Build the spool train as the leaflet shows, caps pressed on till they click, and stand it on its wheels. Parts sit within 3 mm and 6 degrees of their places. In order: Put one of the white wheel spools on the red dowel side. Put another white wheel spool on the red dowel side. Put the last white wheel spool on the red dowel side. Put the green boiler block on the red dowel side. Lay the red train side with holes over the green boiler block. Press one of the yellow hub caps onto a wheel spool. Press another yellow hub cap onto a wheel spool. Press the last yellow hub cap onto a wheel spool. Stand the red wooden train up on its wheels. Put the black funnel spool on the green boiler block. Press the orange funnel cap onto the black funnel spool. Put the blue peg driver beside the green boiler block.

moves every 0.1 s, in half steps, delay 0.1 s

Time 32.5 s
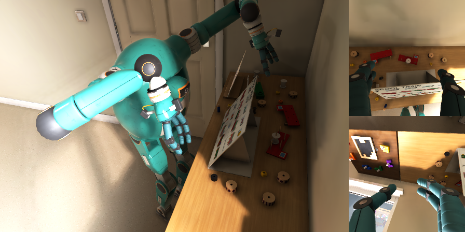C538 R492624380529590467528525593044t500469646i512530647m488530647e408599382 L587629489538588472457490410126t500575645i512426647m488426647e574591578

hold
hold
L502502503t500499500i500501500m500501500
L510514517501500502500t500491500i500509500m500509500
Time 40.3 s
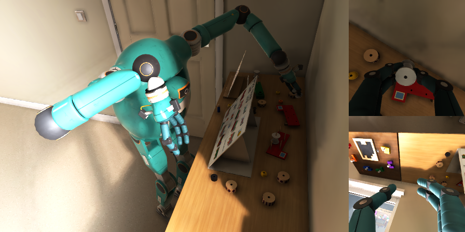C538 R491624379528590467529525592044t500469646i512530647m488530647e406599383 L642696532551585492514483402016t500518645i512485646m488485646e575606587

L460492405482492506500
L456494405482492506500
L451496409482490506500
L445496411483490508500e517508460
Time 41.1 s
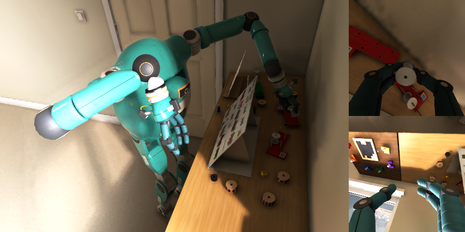C538 R491624379528590467529525592044t500469646i512530647m488530647e406599383 L621693491545586477529462412016t500518645i512485646m488485646e582611570

L434498422505490534500
L436506426521490544500
L437506427530492550500
L438508432532492546500
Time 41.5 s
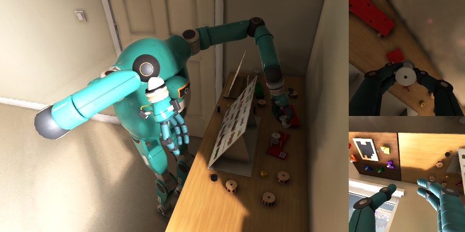C538 R491624380528590467529525592044t500469646i512530647m488530647e406599383 L607694474525595484544474414016t500518645i512485646m488485646e585613554

L441510439528492537500
L452514453517494522500
L466514468510496510500
L485512486505498504500
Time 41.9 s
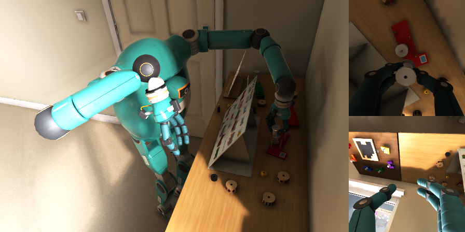C538 R491624379528590467529525592044t500469646i512530647m488530647e406599383 L594696461499600503552503414016t500518645i512485646m488485646e584618531

L495508494
hold
hold
hold
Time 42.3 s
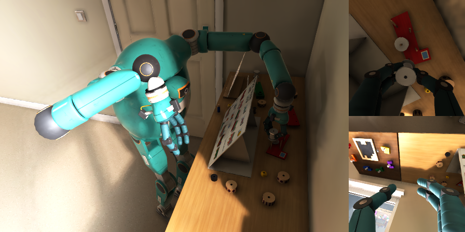C538 R491624379528590467529525592044t500469646i512530647m488530647e406599383 L591698459497600506552506415016t500518645i512485646m488485646e584620527

hold
L500502500
hold
L500500500
hold
L500500500
L500504500498500501500
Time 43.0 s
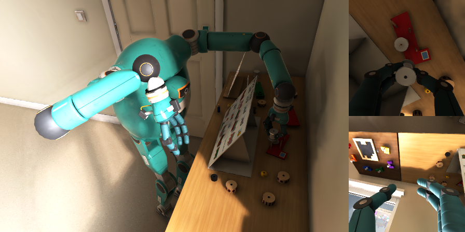C538 R491624379528590467529525592044t500469646i512530647m488530647e406599383 L591698460497600505552506415016t500518645i512485646m488485646e584620527

L502508499498500504500
L502508499
L502508499498500501500
L500508500498500501500
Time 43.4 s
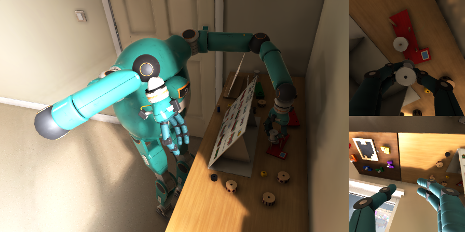C538 R491624379528590467529525592044t500469646i512530647m488530647e406599383 L592700459495600504552506415016t500518645i512485646m488485646e584621527

L500508500
L500508500
L500508500
L500508500
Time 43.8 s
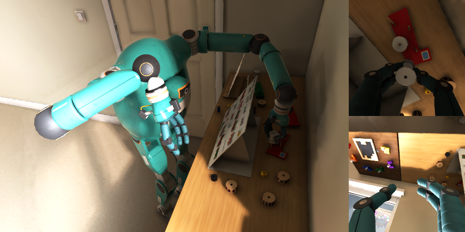C538 R491624379528590467529525592044t500469646i512530647m488530647e406599383 L592702459495600504552506415016t500518645i512485646m488485646e584622528

L500506500
L500504500
hold
hold
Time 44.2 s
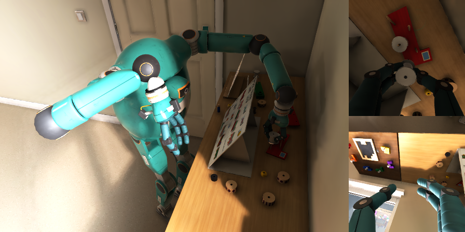C538 R491624379528590467529525592044t500469646i512530647m488530647e406599383 L592703459495600504552506415016t500518645i512485646m488485646e583623527

L500502500
L500516500
L500532500
L500542500
L500542500
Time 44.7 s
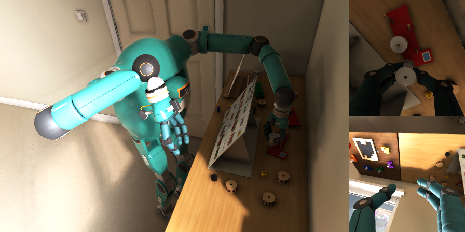C538 R491624379528590467529525592044t500469646i512530647m488530647e406599383 L592706459495600504552506415016t500518645i512485646m488485646e583625527

L500540500
L498534501
L500520500
L500508500
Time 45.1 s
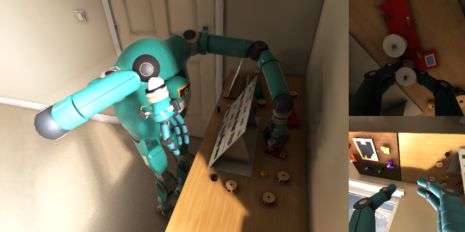C538 R491624379528590467529525592044t500469646i512530647m488530647e406599383 L592715459495600504552506415016t500518645i512485646m488485646e582629525

hold
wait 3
Lt500492497i500507498m500506498
Lt500499500i500501500m500501500
Lt500502500i500499500m500499500
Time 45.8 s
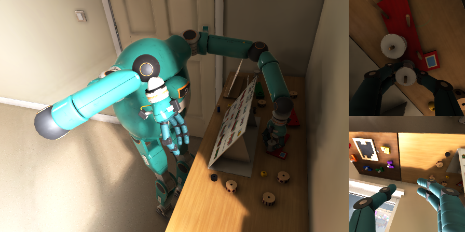C538 R491624379528590467529525592044t500469646i512530647m488530647e406599383 L592716459495600504552506415016t500518645i512485647m488485646e582630525

Lt500502500i500497500m500497500
Lt500503500i500496500m500496500
Lt500508500i500490500m500490500
Lt500511500i500488500m500488500
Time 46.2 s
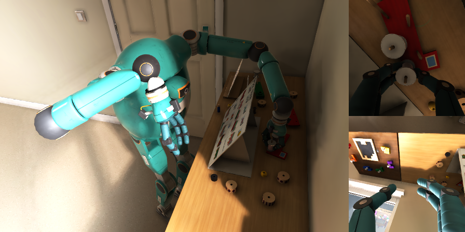C538 R491624379528590467529525592044t500469646i512530647m488530647e406599383 L592716459495600504552506415022t500521645i512482647m488482647e582630525

Lt500508500
hold
hold
hold
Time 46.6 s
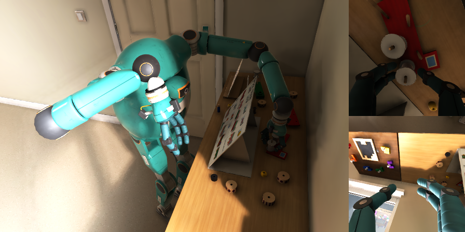C538 R491624379528590467529525592044t500469646i512530647m488530647e406599383 L592716459495600504552506415044t500531646i512470647m488470647e582630525

hold
L500474500t500504500i500496500m500496500
L501444502
L504416505495498494500e513442528
L506408515489496486500e515430549
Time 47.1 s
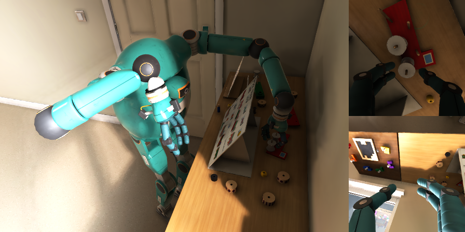C538 R491624379529590467529525592044t500469646i512530647m488530647e406599383 L592708459495600503552505415050t500534646i512467647m488467647e583627527

L517408535478496471500
L524420552468496461500
L528434569463494455500
L532444579465494457500
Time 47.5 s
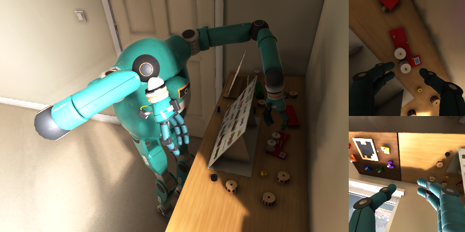C538 R491624379529590467529525592044t500469646i512530647m488530647e406599383 L596689468519597485553477418051t500535646i512466647m488467647e586612544

L537454585477494467500
L540462585490494480500
L543468590502492489500
L543474593506492495500
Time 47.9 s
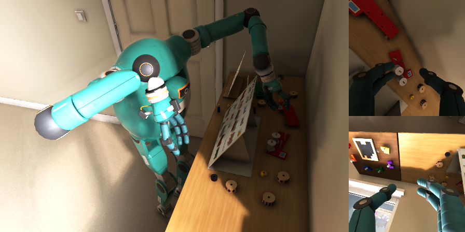C538 R491624379529590467529525592044t500469646i512530647m488530647e406599383 L605679486541587473549454426052t500535646i512466647m488467647e582605570

L541480594508490497500
L542482599509490496500
L537488598510490497500
L535490599509490498500
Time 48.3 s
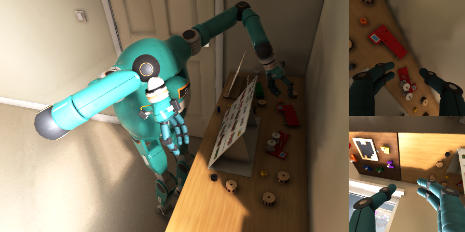C538 R491624379529590467529525592044t500469646i512530647m488530647e406599383 L614675508545587482553457427052t500535646i512466647m488467647e574601586

L531494600509490498500
L529496604509488498500
L524500605509488498500
L520502603509490498500
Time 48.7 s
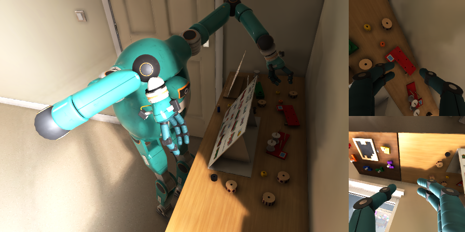C538 R491624379529590467529525592044t500469646i512530647m488530647e406599383 L621674530547588491559461429052t500535646i512466647m488467647e564598598

L517504605509490498500
L514508608509490498500e453492538
L507510605509490498500
L503512603507488500500
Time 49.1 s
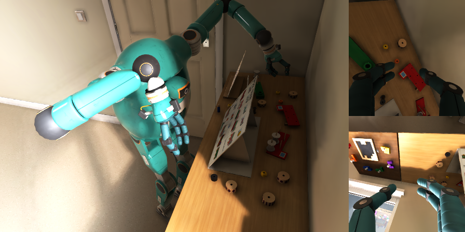C538 R491624379528590467529525592044t500469646i512530647m488530647e406599383 L624675553548587500563465431052t500535646i512466647m488467647e554595606

L500514606508488501500
L497518605508490501500
L493520606508490501500
L490522603508490501500
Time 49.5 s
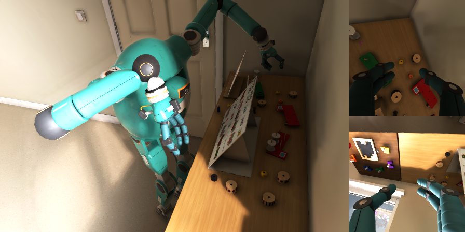C538 R491624379529590467529525592044t500469646i512530647m488530647e406599383 L623678576548587509569469435052t500535646i512466647m488467647e545592612

L487526602508490501500e471496515
L486530601508490501500
L483534600512490506500
L481540597514488512500
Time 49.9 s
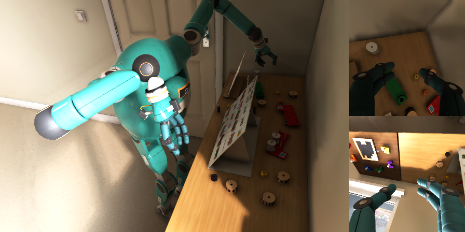C538 R491624379529590467529525592044t500469646i512530647m488530647e406599383 L620684599546587518574474438052t500535646i512466647m488467647e539591615

L485546592517488520500
L486552588521486527500
L485558576519486525500
L487562562516490521500
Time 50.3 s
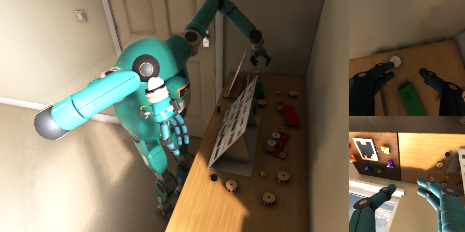C538 R491624379528590467529525592044t500469646i512530647m488530647e406599383 L616695619529590533582494444052t500535646i512466647m488467647e544592612

L491558542510494513500
L496548521506496505500
L498530507504496502500
L500516503
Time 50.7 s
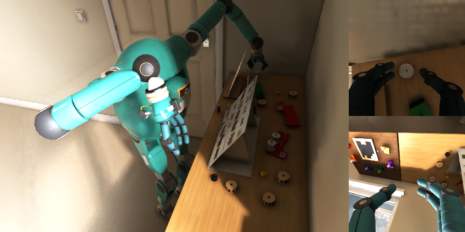C538 R491624379528590467529525592044t500469646i512530647m488530647e406599383 L614706627520589541585505447052t500535646i512466647m488467647e554597607

hold
L500502500
hold
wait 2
L499524498t500495500i500506500m500505500
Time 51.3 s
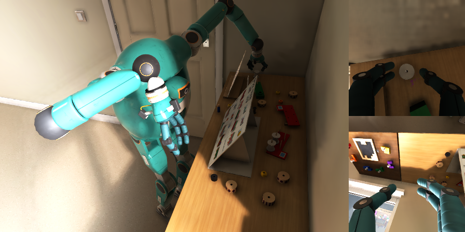C538 R491624379528590467529525592044t500469646i512530647m488530647e406599383 L614708627519589541585505448052t500535646i512466647m488467647e556598606

L499546498
L499550498t500495500m500505500
L499542498t500495500i500506500m500506500
L499526498502502499500t500495500i500506500m500505500
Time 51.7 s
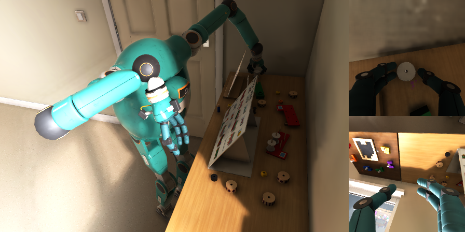C538 R491624379528590467529525592044t500469646i512530647m488530647e406599383 L614715627520589541585505448043t500531646i512471647m488471647e560602604

Lt500495500i500506500m500506500
L498500501500500500500t500495500i500506500m500506500
Lt500495500i500506500m500506500
L500500500t500495500i500506500m500506500
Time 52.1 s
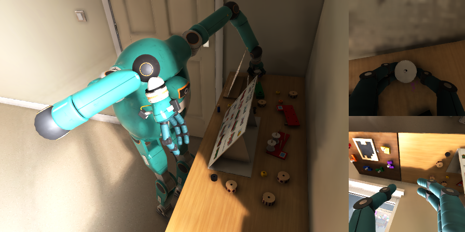C538 R491624379528590467529525592044t500469646i512530647m488530647e406599383 L614718627520589541585505447030t500525646i512478647m488477647e562604602

Lt500495500i500506500m500506500
Lt500495500i500506500m500506500
Lt500500499i500501500m500506500
Lt500496498i500504498m500503498
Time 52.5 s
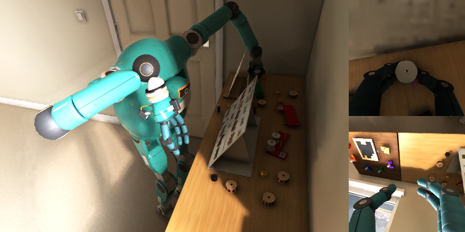C538 R491624379528590467529525592044t500469646i512530647m488530647e406599383 L614718627520589541585505447020t500520646i512483648m488483647e562604602

Lt500489496i500509496m500506497
Lt500483494i500512495m500509496
Lt500487496i500509497m500508497
hold
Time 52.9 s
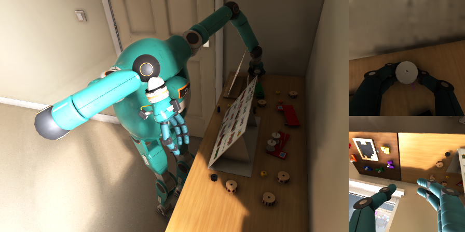C538 R491624379528590467529525592044t500469646i512530647m488530647e406599383 L614718627520589541585505447018t500519645i512484647m488485646e562604602

Li500510497
Lt500487495m500509497
hold
L500496500i500511496
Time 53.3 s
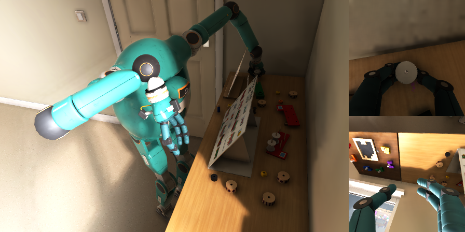C538 R491624379528590467529525592044t500469646i512530647m488530647e406599383 L614718627520589541585505447018t500519645i512484647m488485646e562604602

L502474496500504503500t500486495
L508452487497510502500
L516442458494524499500m500510496
L526444428492538496500i500512495
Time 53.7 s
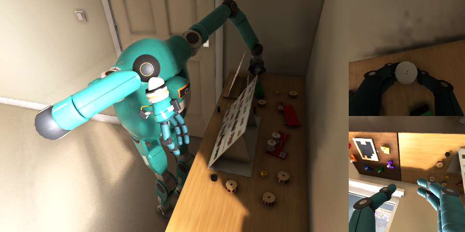C538 R491624379528590467529525592044t500469646i512530647m488530647e406599383 L615713626520589540583506445017t500519645i512484647m488485646e559601604

L531456411490548490500t500485494m500511496e466480521
L531468406492554483500i500513495e473490518
L532476400498556484500t500484493m500512495
L529480400506556491500
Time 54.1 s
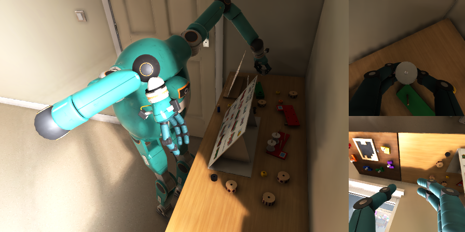C538 R491624379528590467529525592044t500469646i512530647m488530647e406599383 L621703608538589525560497420017t500519645i512484647m488485646e552596609

L529484395510558497500t500484494
L526484395517558502500
L521486396518560504500
L517488394518562504500
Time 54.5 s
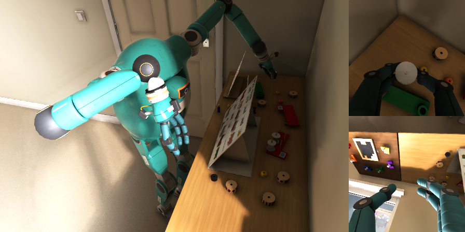C538 R491624379528590467529525592044t500469646i512530647m488530647e406599383 L628699585549586513521503402017t500519645i512484647m488485646e555597607

L513488395521562504500
L506490395522562503500
L500492394521564501500
L497494397520562500500
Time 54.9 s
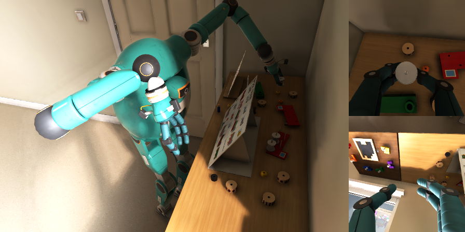C538 R491624379528590467529525592044t500469646i512530647m488530647e406599383 L631697562550587504475519405017t500519645i512484647m488485646e562599601

L490494394522562499500
L485494394522564499500
L479496396520562497500
L473498395520560497500e533508457
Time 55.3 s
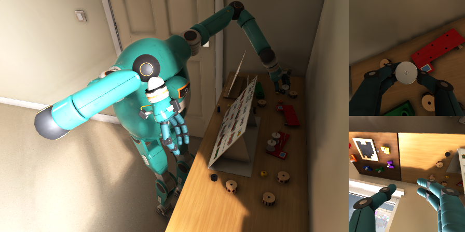C538 R491624379528590467529525592044t500469646i512530647m488530647e406599383 L629696539549587495436533431017t500519645i512484647m488485646e569602595

L469498396518560497500e533506450
L465500398516560501500e530506450
L464500407508556511500e523504457
L466504413501554524500e520502460
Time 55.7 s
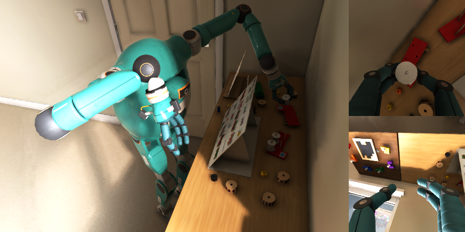C538 R491624379528590467529525592044t500469646i512530647m488530647e406599383 L622695516546588485413541471017t500519645i512484647m488485646e575604584

L468506419492552536500
L472504426485548539500e517520470
L470506427481544537500e517534472
L468512431479542531500e519542465
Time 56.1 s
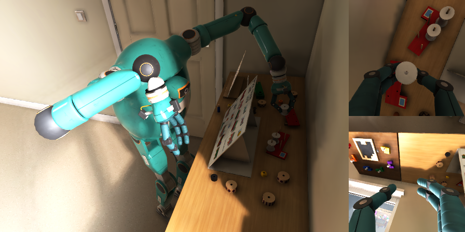C538 R491624379528590467529525592044t500469646i512530647m488530647e406599383 L615696497516594469402519505017t500519645i512484647m488485646e580606576

L472512441480532520500
L477518457486522511500
L487512472492512503500
L494508489497506500500
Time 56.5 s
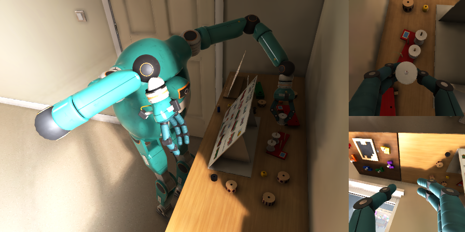C538 R491624379528590467529525592044t500469646i512530647m488530647e406599383 L609699484492589456404505528017t500519645i512484647m488485646e583614570

hold
hold
L500502500
hold
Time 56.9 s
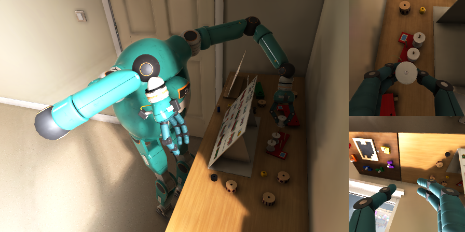C538 R491624379528590467529525592044t500469646i512530647m488530647e406599383 L608700483491589455405506530017t500519645i512484647m488485646e583615569

hold
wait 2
L501504502504500499500
L501506502506500498500
L502506499508500497500
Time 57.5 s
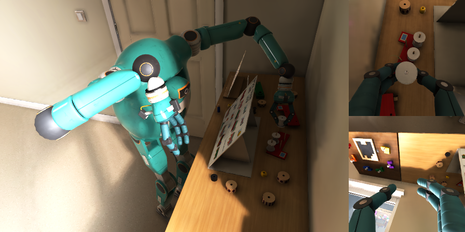C538 R491624379528590467529525592044t500469646i512530647m488530647e406599383 L608701483491589456405505530017t500519645i512484647m488485646e583615568

L500506500506500498500
L500508500
L500508500
L500508500
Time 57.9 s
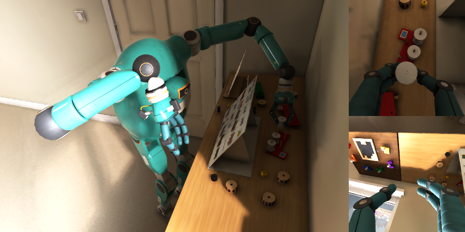C538 R491624379528590467529525592044t500469646i512530647m488530647e406599383 L608702483492591459405506530017t500519645i512484647m488485646e584615567

L500508500
L500508500
L500506500
hold
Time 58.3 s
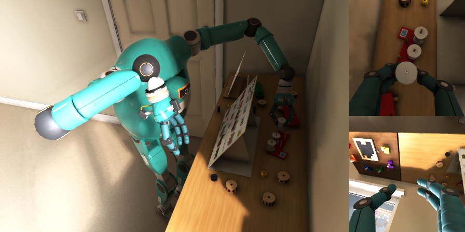C538 R491624379528590467529525592044t500469646i512530647m488530647e406599383 L608704483492591459405506530017t500519645i512484647m488485646e584616566

hold
hold
L500516500
L500534500
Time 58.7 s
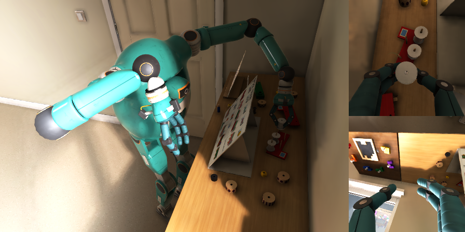C538 R491624379528590467529525592044t500469646i512530647m488530647e406599383 L608705483493591459405506530017t500519645i512484647m488485646e584617566

L498542501
L500542500
L500540500
L500534500
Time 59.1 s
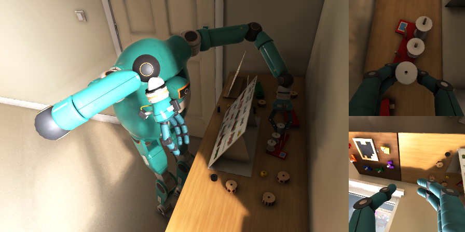C538 R491624379528590467529525592044t500469646i512530647m488530647e406599383 L608714483492591460405505530017t500519645i512484647m488485646e584621564

L500520500
L500506500
hold
hold
hold
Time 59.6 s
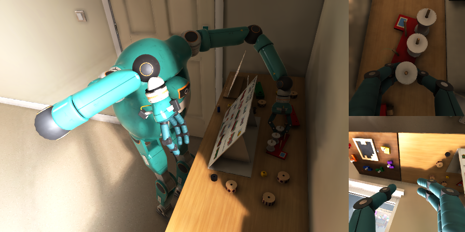C538 R491624379528590467529525592044t500469646i512530647m488530647e406599383 L608717483492591459405506530017t500519645i512484647m488485646e585624563

Lt500488495i500510497m500508497
Lt500496499i500503499m500503499
Lt500501500i500499500m500499500
Lt500502500i500498500m500498500
Lt500503500i500497500m500497500
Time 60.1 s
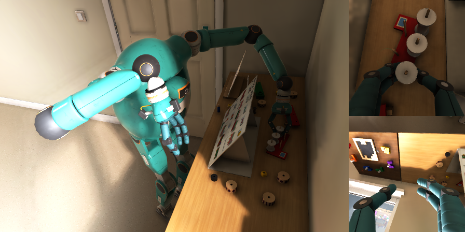C538 R491624379528590467529525592044t500469646i512530647m488530647e406599383 L608717483492591460405506530020t500520646i512483647m488484646e585624563

Lt500504500i500496500m500496500
Lt500511500i500488500m500488500
Lt500508500
hold
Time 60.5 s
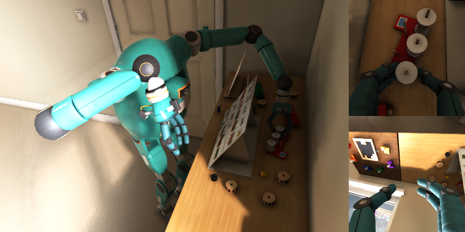C538 R491624379528590467529525592044t500469646i512530647m488530647e406599383 L608717483492591459405506530035t500528646i512475647m488476647e585624563

Lm500496500
hold
hold
L500478500t500504500i500497500m500496500
L502450503502500499500t500511500i500489500m500489500
